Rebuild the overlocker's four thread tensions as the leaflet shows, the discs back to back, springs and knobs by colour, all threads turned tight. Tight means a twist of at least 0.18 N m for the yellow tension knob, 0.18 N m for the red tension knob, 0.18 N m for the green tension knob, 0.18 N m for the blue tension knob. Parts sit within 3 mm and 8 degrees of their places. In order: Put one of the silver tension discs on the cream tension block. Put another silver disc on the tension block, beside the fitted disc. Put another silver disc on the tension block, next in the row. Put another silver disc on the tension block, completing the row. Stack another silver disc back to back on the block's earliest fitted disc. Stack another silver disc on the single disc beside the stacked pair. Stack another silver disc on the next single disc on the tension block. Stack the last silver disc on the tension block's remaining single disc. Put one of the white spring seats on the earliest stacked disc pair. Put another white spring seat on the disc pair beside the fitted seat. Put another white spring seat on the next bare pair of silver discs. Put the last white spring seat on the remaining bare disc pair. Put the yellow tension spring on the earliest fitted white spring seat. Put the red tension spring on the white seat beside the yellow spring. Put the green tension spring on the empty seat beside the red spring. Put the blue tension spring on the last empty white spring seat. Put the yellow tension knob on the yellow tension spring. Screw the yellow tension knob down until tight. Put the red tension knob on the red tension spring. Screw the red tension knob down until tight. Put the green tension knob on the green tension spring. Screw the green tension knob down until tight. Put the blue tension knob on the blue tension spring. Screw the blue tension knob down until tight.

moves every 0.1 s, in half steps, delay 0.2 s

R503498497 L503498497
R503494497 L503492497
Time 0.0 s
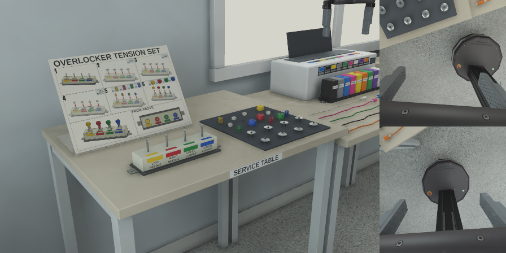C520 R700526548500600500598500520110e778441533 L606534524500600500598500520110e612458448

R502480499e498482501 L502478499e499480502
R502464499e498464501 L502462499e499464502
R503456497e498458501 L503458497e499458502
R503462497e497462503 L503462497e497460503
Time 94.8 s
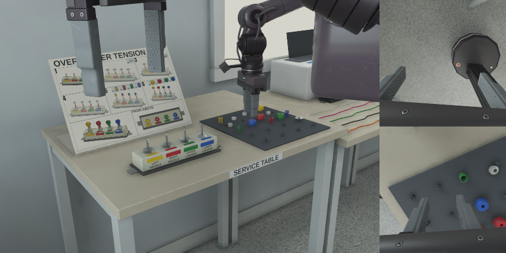C520 R546595539500600500472500596040e613498547 L480524358500600500544500590110e543448317

R586514551
R587514553
R587512553
R587512553
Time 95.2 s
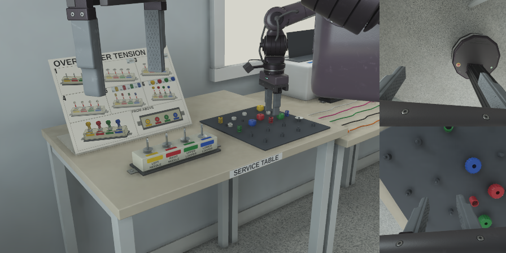C520 R565598551500600499472501596040e632502539 L480524358500600500544500590110e543448317

R579514547e539508470
R568518538
R545518526
R525518513
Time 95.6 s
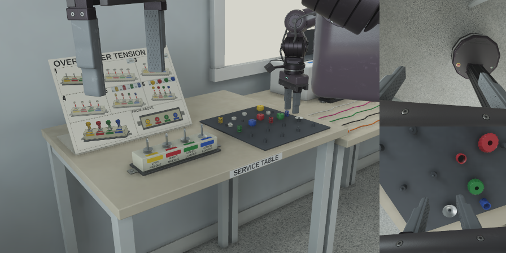C520 R584601562500600500472500596040e644503531 L480524358500600500544500590110e543448317

R512514505
R504506501
hold
hold
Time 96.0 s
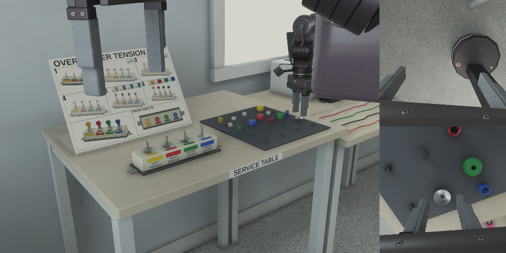C520 R590605567500600500472500596040e645503530 L480524358500600500544500590110e543448317

hold
hold
R499498496
R498498494
R499498496
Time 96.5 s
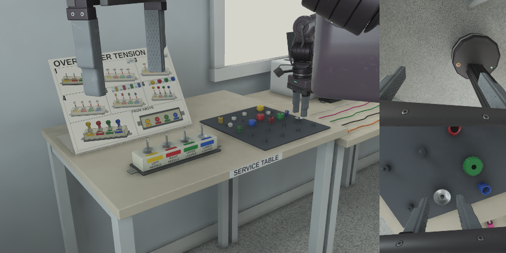C520 R591606567500600500472500596040e645503530 L480524358500600500544500590110e543448317

hold
hold
R501510498
R502520499
R502518499
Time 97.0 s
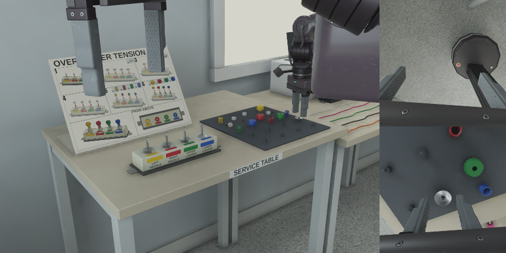C520 R590606566500600500472500596040e645503530 L480524358500600500544500590110e543448317

R499512498
hold
hold
hold
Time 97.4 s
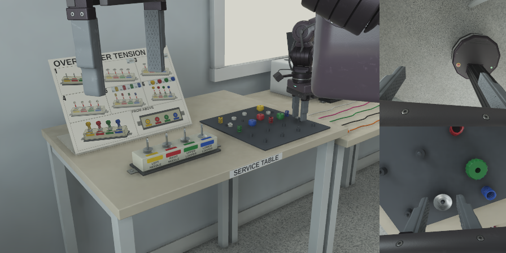C520 R590610566500600500472500596040e643503532 L480524358500600500544500590110e543448317

R501498498500500500460
hold
hold
hold
hold
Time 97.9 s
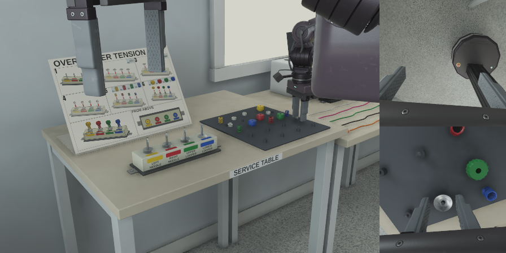C520 R590610566500600500472500596031e643503532 L480524358500600500544500590110e543448317

hold
R499486498
R499468498
R486456488
R458454471
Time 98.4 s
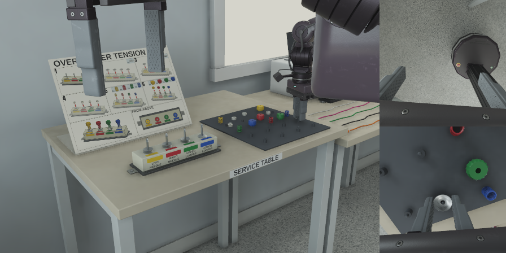C520 R590609566500600500472500596026e644503531 L480524358500600500544500590110e543448317

R433462457e480506516
R417474447500500500500
R410482443
R409486442
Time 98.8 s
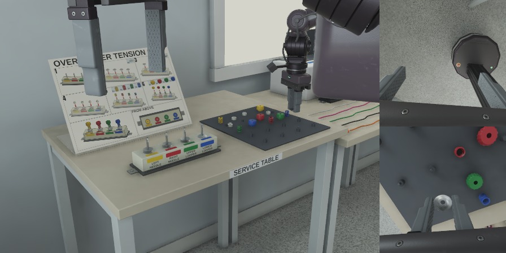C520 R582600561500600500472500596026e643503532 L480524358500600500544500590110e543448317

R411486441
R412486443
R411484441
R409484442
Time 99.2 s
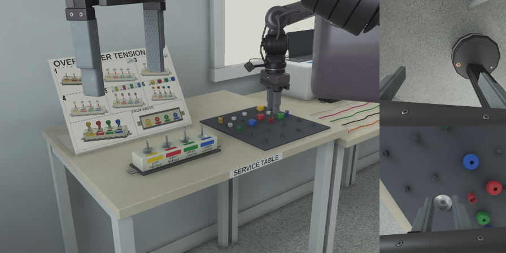C520 R561597549501600500472500596026e629501541 L480524358500600500544500590110e543448317

R409486442e399480524
R410486443e392478516
R410484443e392484507
R412486443e396488500
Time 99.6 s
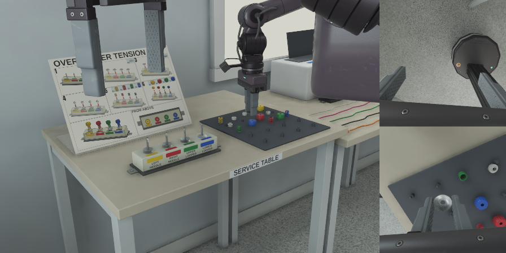C520 R541594536501600500472500596026e608498548 L480524358500600500544500590110e543448317

R412484443e393486490
R410486443
R417490447
R432496456
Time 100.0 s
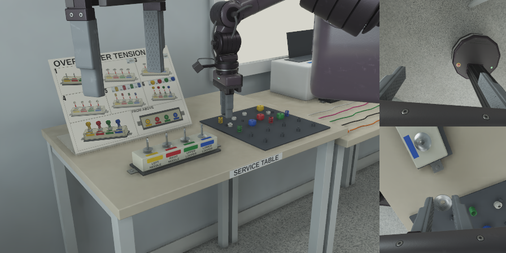C520 R521590524501600500472500596026e585494548 L480524358500600500544500590110e543448317

R453504470
R476514484
R494514493
R500506500
